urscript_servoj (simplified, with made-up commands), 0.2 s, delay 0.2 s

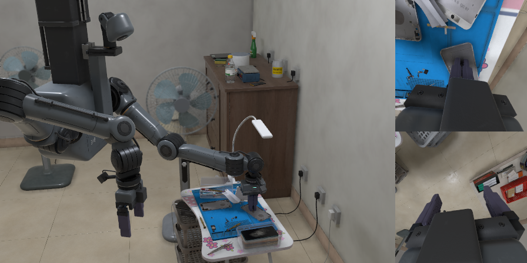R joints -11 129 7 128 -60 25 141, 361 -395 775, 0 0 -100, 0 -100 0, 94. L joints 46 -8 -8 44 34 -90 89, 652 169 517, 0 0 -100, 93 36 0, 6. Torso joints 365. Base. Camera 805 -1376 1480, -22 90 -37, 97 23 -2
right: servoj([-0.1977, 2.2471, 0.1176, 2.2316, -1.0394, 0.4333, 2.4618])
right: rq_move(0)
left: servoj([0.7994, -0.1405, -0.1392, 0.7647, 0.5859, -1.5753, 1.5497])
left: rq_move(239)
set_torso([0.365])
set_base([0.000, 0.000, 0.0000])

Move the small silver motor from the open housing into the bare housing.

left: servoj([0.7992, -0.1401, -0.1403, 0.7662, 0.5867, -1.5771, 1.5494])
left: rq_move(202)
set_base([0.000, 0.000, 0.0001])
